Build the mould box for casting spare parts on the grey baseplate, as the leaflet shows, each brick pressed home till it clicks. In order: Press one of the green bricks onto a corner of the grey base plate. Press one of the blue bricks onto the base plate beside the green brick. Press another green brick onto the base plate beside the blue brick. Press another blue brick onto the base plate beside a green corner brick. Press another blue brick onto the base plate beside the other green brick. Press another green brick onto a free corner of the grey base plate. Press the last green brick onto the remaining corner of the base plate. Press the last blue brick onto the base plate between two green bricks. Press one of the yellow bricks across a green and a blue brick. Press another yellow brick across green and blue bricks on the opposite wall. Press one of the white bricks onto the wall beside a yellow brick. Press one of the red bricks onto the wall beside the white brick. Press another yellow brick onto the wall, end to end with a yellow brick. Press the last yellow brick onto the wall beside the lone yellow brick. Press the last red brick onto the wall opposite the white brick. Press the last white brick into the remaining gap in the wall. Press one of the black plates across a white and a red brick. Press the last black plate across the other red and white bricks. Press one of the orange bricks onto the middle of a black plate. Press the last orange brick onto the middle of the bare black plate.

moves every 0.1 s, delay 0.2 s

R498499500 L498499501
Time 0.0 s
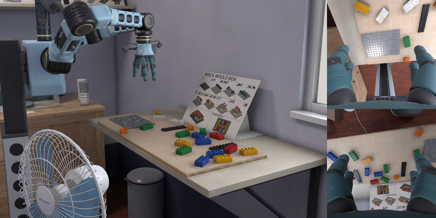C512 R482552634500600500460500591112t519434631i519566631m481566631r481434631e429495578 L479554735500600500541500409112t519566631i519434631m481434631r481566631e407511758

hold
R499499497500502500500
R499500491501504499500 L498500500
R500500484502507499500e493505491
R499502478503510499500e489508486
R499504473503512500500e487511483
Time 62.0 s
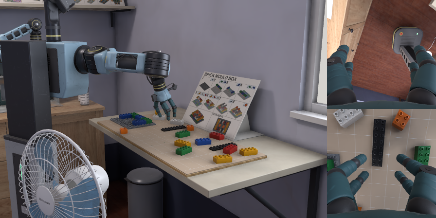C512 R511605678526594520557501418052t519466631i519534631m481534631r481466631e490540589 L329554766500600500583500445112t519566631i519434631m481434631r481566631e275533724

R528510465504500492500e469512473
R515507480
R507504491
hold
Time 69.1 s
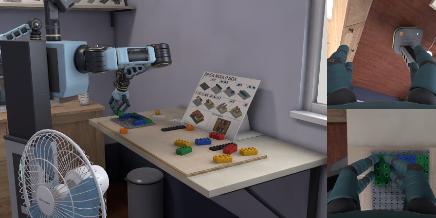C512 R441610733477589539585500552007t519489631i519512632m481522631r481481630e499533657 L328554766500600500583500445112t519566631i519434631m481434631r481566631e274532724

R501511499
R502510499
R502508499
R501507499
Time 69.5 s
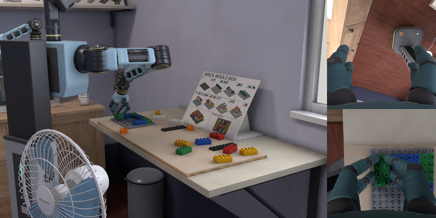C512 R441614733477589539586499551007t519489631i519512632m481522631r481481630e498535657 L328554766500600500583500445112t519566631i519434631m481434631r481566631e274532724

R500507499501500500500
R500509498
R500512498
R501516498
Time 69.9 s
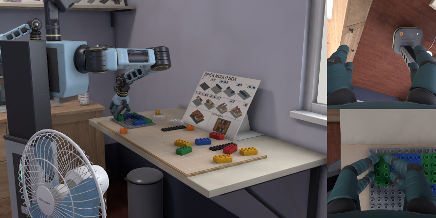C512 R441616733477589540586499551007t519489631i519512632m481522631r481481630e498537657 L328554766500600500583500445112t519566631i519434631m481434631r481566631e274532724

hold
hold
R501513499
hold
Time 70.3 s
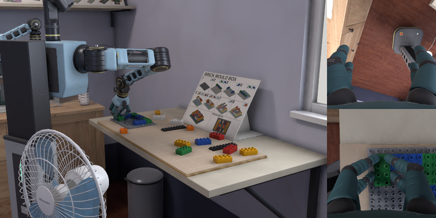C512 R441617733477588541586498552007t519489631i519513632m481522631r481481630e498537657 L328554765500600500583500445112t519566631i519434631m481434631r481566631e274532724

hold
R501506498504500504500t500520490i500470482m500470487r500527487
R502500497509500506500t500507497i500489496m500489497r500510497
R502499497508500506500t500499500i500501500m500501500r500499500
Rt500496500i500504500m500503500r500497500
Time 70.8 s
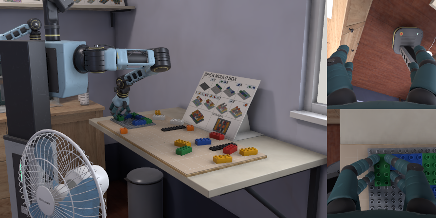C512 R441617733475586545586498551007t519489631i519513632m481522630r481481630e500538654 L328554766500600500583500445112t519566631i519434631m481434631r481566631e274533724

Rt500490501i500510501m500505500r500496500
R500499498t500478501i500522500m500518500r500483500
Rt500479501i500520500m500523500r500477501
R500498499m500516500r500476500
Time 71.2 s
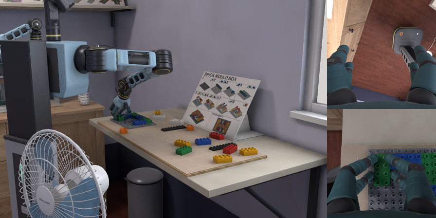C512 R442617733472583548586499551020t519482631i519518632m481528631r481475630e500539652 L328554766500600500583500445112t519566631i519434631m481434631r481566631e274533724

R501489499500502500500t500493500m500503500r500493501e500491501
R505479496498504499500m500493500r500505500e502484497
R519472485495508497500m500491500r500510500
R534472471491512495500r500508500
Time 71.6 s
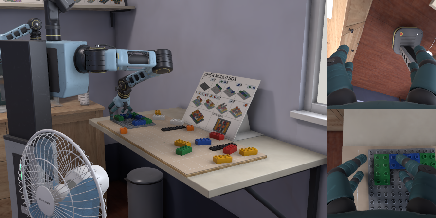C512 R442614733473583548587499550051t519466631i519534631m481541631r481458631e501537651 L329554766500600500583500445112t519566631i519434631m481434631r481566631e274533724

R547478458488516495500
R555486449486518495500
R558493444485519495500
R558497442484519495500
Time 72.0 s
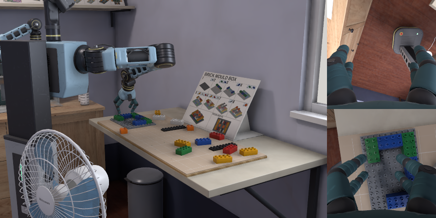C512 R456606721485590541594499535052t519466631i519534631m481534631r481465631e504531637 L328554766500600500583500445112t519566631i519434631m481434631r481566631e274533724

R556499440483519496500
R555500439483519497500
R553500437483519498500
R552500435483519499500
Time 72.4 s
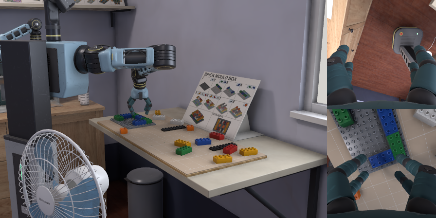C512 R476605701497596527599500513052t519466631i519534631m481534631r481466631e503532616 L329554766500600500583500445112t519566631i519434631m481434631r481566631e274533724

R549500433482519500500
R546500431482519501500
R543500429482519502500e476514460
R541500427483520502500e475516462
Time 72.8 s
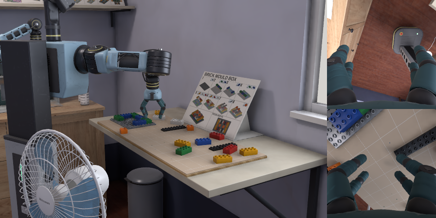C512 R493605678500600508600500491052t519466631i519534631m481534631r481466631e496537598 L329554766500600500583500445112t519566631i519434631m481434631r481566631e274533724

R537500426483520503500
R534501424483519504500
R531501422483519505500
R529501421484519506500e478509479
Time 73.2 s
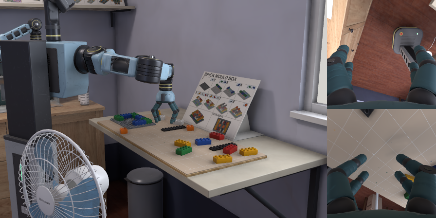C512 R507605653496599490595501468052t519466631i519534631m481534631r481466631e487542585 L329554766500600500583500445112t519566631i519434631m481434631r481566631e275533724

R526501420484519507500e481503482
R524501420485519508500e485497486
R521502423485518508500e492486491
R519504429487517508500e496487495
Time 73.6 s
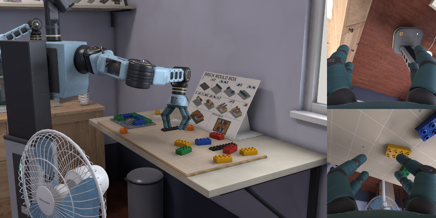C512 R516605626484596476585501447052t519466631i519534631m481534631r481466631e480543578 L329554766500600500583500445112t519566631i519434631m481434631r481566631e275533724

R515506443489513506500
R510508459492510505500
R506506476
hold
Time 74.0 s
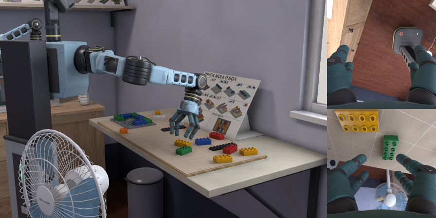C512 R521607605470590468575501433052t519466631i519534631m481534631r481466631e479540577 L329554766500600500583500445112t519566631i519434631m481434631r481566631e275533724

hold
hold
hold
hold
hold
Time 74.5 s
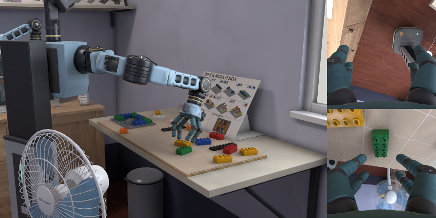C512 R522608602469589467573500432052t519466631i519534631m481534631r481466631e479539577 L329554766500600500583500445112t519566631i519434631m481434631r481566631e275533724

R498500500
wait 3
R499507500t500505500i500495500m500495500r500505500
R499515500
R499521500t500505500i500495500m500495500r500505500
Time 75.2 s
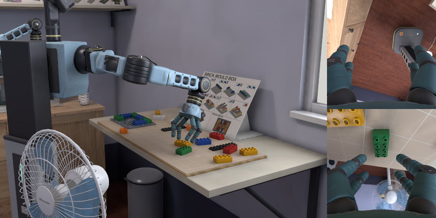C512 R522608602469589467573500432052t519466631i519534631m481534631r481466631e479539577 L329554766500600500583500445112t519566631i519434631m481434631r481566631e275533724

R500522500t500505500i500494500m500495500r500505500
R500519500t500506500i500494500m500495500r500505500
R499514500t500506500i500494500m500495500r500505500
R499508500t500506500i500494500m500495500r500505500
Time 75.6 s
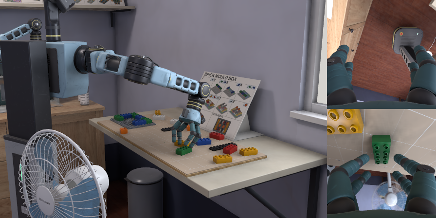C512 R521615602469589466573500432039t519472631i519528632m481528631r481471631e481539579 L329554766500600500583500445112t519566631i519434631m481434631r481566631e275533724

Rt500506500i500494500m500495500r500505500
Rt500506500i500494500m500495500r500505500
Rt500500499i500499499m500495500r500505500
Rt500500499m500495500r500505500
